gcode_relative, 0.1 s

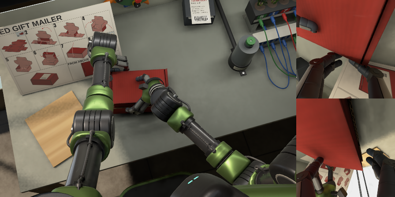R 492 17 904, 26 48 -84, -89 46 -1, 106, tips 0 -64 145, 12 59 147, -12 59 147. L 623 41 867, -3 -45 -89, 8 89 -45, 14, tips 0 16 145, 12 -15 147, -12 -15 146. Base. Camera 88 78 2168, 29 -8 -95, -27 -96 0

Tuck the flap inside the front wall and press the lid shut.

T1 G91 G1 X-1.1 Y0.9 Z-2.6 A0.4 B0.4 C-0.5 S109.6
T2 G91 G1 X0.0 Y0.0 Z0.0 A0.0 B0.0 C0.0 S14.3
